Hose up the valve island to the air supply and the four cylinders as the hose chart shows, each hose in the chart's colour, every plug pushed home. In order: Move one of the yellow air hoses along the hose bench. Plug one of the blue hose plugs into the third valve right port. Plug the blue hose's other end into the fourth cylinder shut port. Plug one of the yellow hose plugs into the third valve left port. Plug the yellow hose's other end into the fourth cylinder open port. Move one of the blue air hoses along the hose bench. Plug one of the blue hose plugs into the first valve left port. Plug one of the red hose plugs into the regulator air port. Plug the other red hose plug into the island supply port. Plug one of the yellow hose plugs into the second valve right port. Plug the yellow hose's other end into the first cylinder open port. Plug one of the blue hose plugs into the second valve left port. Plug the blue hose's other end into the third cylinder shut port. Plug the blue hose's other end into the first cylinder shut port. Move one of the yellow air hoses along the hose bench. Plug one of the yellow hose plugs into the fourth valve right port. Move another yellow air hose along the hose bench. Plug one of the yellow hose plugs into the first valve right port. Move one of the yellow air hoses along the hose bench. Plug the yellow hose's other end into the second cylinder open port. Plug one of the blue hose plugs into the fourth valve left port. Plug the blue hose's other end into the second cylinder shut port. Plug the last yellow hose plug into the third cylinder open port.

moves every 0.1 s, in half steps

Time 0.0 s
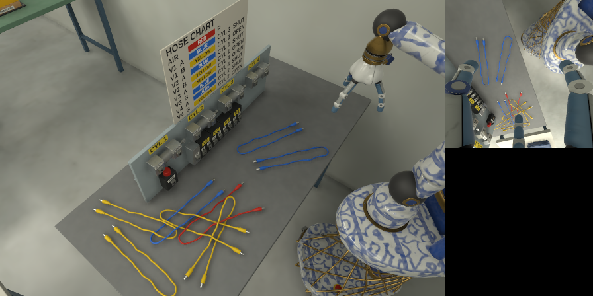C552 R600660426500600500502500400142t500418647i571541647m429541647e656623373

hold
B501502497
B504509491
B508518482
B512526472
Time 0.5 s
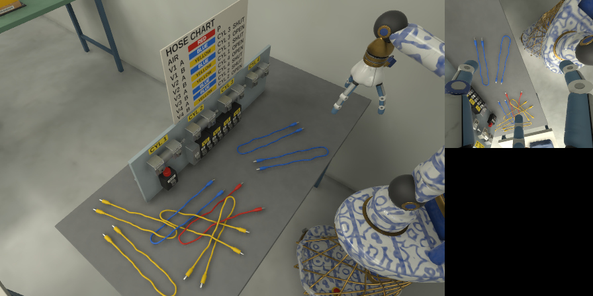C552 R600660423500600500498500400142t500418647i571541647m429541647e655623369

B516533464
B519541456
B523547449
B526551444
B528557439
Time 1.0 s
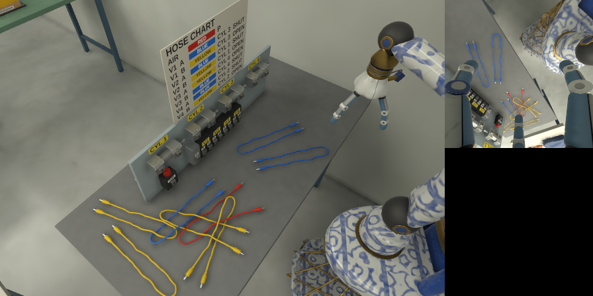C552 R598660409500600500479500402142t500418647i571541647m429541647e643623347

B529560436
B530560435
B532561433
B531560435
B529559437
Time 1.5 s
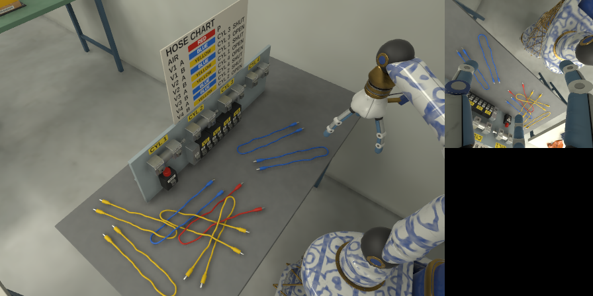C552 R591660390500600500456501410142t500418647i571541647m429541647e619623320

B526554442
B525550446
B522544453
B518538459
B514530468
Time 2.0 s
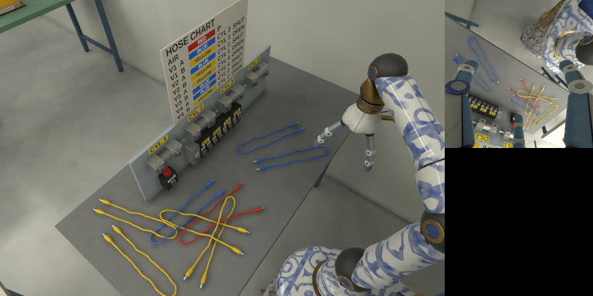C552 R583660378500600501440501420142t500418647i571541647m429541647e597623303

B510522476
B506514485
hold
hold
hold
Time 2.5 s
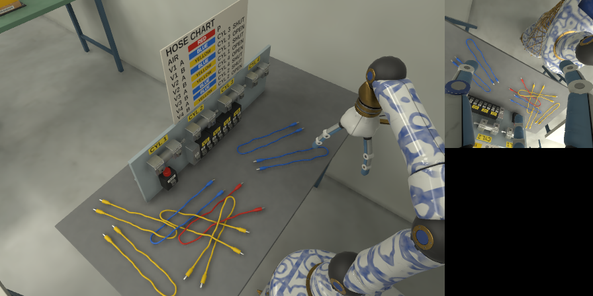C552 R582660376500600500437500422142t500418647i571541647m429541647e591623299

hold
hold
hold
R490506500500502500500t500503500i497499500m503499500
R478512500500506500500t500509500i492496500m508496500
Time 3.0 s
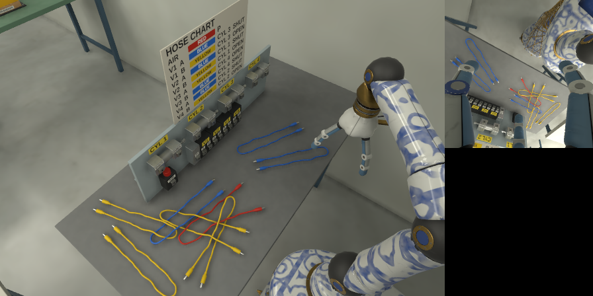C552 R581661376500600500437501422142t500419647i570540647m430540647e591623299

R460522500500512500500t500512500i490494500m510494500
R442532498500516502500t500510500i491494500m509494500
R424544498502522502500t500507500i491495500m509495500
R408552498502526502500t500505500i491495500m509495500
R398556498500528502500t500505500i491495500m509495500
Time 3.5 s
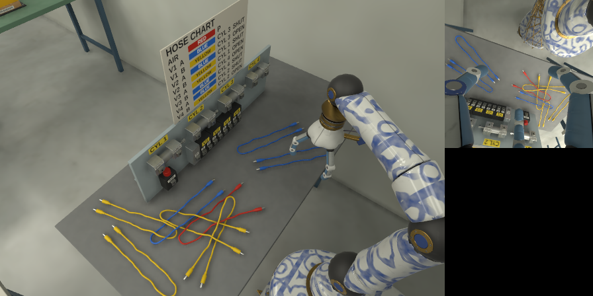C552 R560672376500600501423501436109t500435647i553531647m447531647e589622300

R396558498500530502500t500506500i491495500m509495500
R394562498502530504500t500507500i491494500m509494500
R394562498502530504500t500508500i491494500m509494500
R392560496500530504500t500508500i490494500m510494500
R392560498500530504500t500508500i490494500m510494500
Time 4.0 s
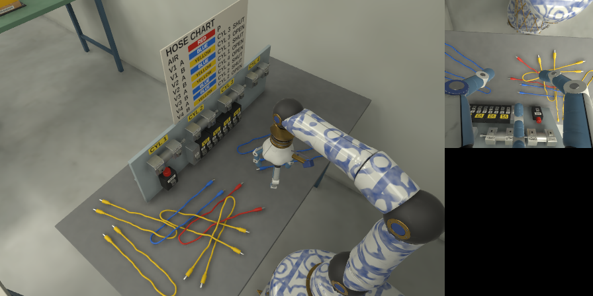C552 R531689375499600502408500461080t500447647i539522647m461522647e580622308

R392560498502530504500t500508500i489494500m511494500
R392562498502530506500t500508500i489494500m511494500
R394562498502530506500t500511499i489494499m511494499
R392560498500530504500t500512499i495497499m505497499
R392560500500530504500t500512500i495497500m505497500
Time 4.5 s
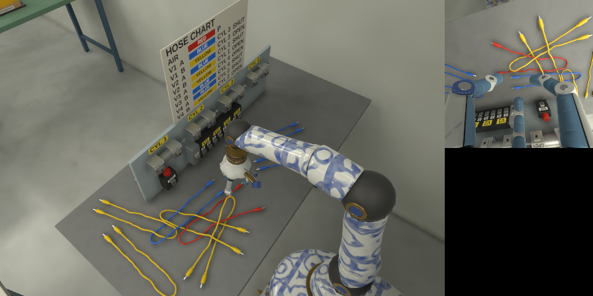C552 R502706375498600503401498488048t500463646i526515646m474515646e564624319

R392562500502530504500t500511500
R392562498502530506500t500502500i496498499m504498499
R394560498500530506500t500513495i481489491m519489491
R392560500500530506500t500504500i499500500m501500500
R392562500500530504500
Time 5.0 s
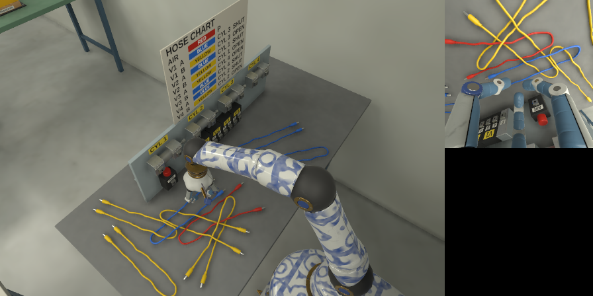C552 R472723374496600503402496517025t500475645i516509644m484509644e542635329

R392562500502530504500t500502500i499500500m501500500
R394562500502530506500t500500501i504502501m496502501
R398562500502528506500
R404560500500526506500
R418560500500522506500
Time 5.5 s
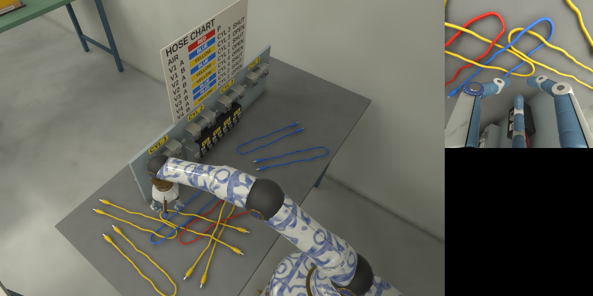C552 R445739374495600504410493543034t500474647i522512646m478513646e519655334

R438556502502518504500
R458548502502512504500
R474538502500506504500
R488524502500502502500
R496516500
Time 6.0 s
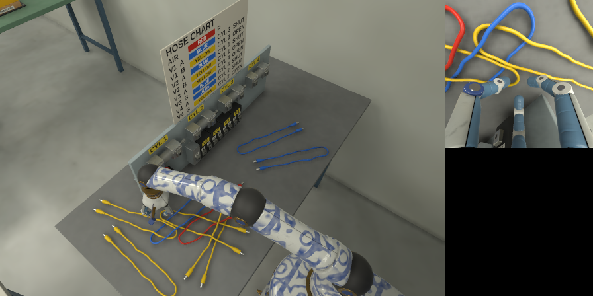C552 R436750374494600505413492550035t500474647i522513646m478513646e511668335

hold
hold
hold
hold
R500506508500504500500t500503500i498499501m502499501
R500512514500508500500t500505500i497498501m503498501
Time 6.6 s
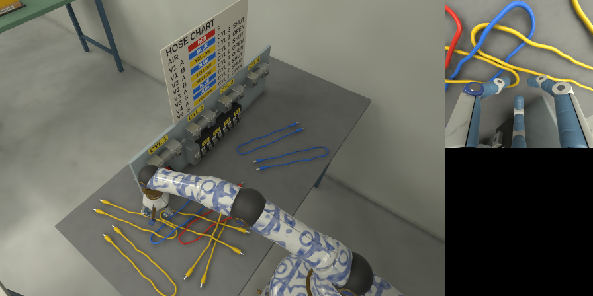C552 R436751374493600505414492550034t500475647i522513646m478513647e511669336

R500520514500508502500t500505500i496498500m504498500
R500524510500506502500t500505500i495497500m505497500
R500522506t500508497i489494495m511494495
R500516502t500502500i498499500m502499500
Rt500505498i493496497m507496497
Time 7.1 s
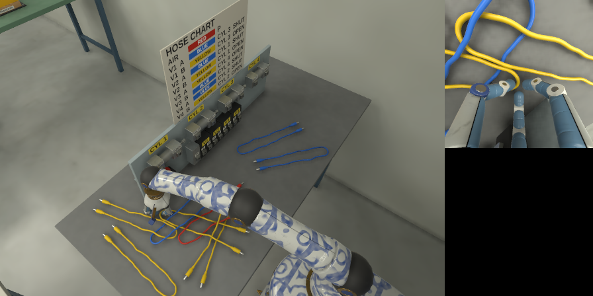C552 R436756377493600506416491554014t500485645i513508645m487508645e510672337

Rt500511495i486492492m514492492
Rt500496502i502501501m498501501
Rt500493504i507504504m493504504
R500504500t500495502i503501502m497502502
R500510500t500506497i488493493m512493493
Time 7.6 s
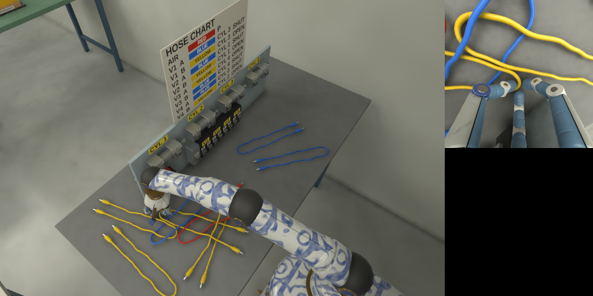C552 R436756377493600506416491554013t500487644i513508646m487508646e510672337

R502516500t500515492i476486484m524486484
R500516500t500518490i475485481m524486481
Ri477486482m522487483
R498516502
hold
hold
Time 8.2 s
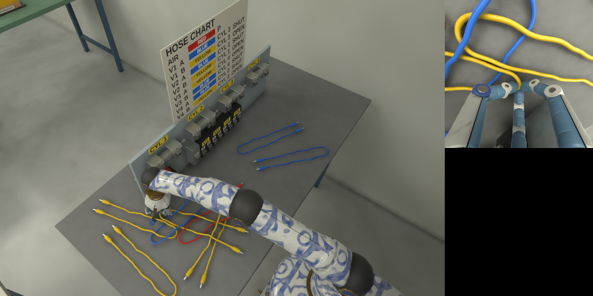C552 R436757376493600506416491554004t500490642i509506643m492504643e510672337

hold
R498518502
hold
hold
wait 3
R498510502
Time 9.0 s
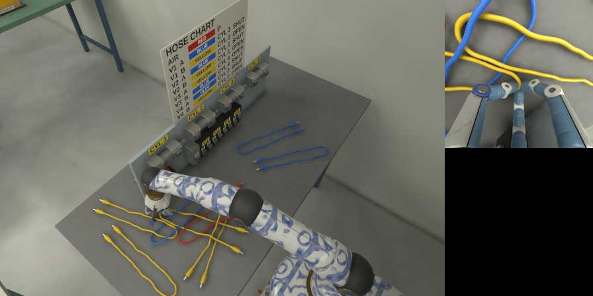C552 R436757376493600505416491554004t500490642i509506643m492504643e510672337

R498502502
R500494502
R500486500
R500486500m522487482
hold
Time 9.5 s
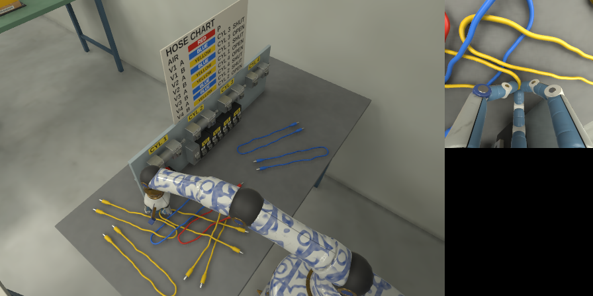C552 R436755377493600506416491554004t500490643i509506644m492504643e510671337

hold
R500498500
hold
hold
R498496498
R498490496502500502500
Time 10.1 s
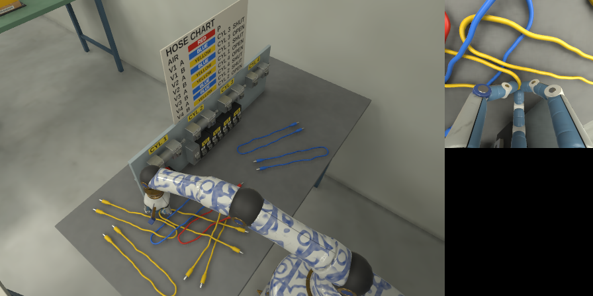C552 R436754376493600506416491554004t500490643i509506644m492504643e510671337

R496480492504500504500
R492472488504500506500
R490464484504500506500
R488456482506500508500
R488450482508500510500
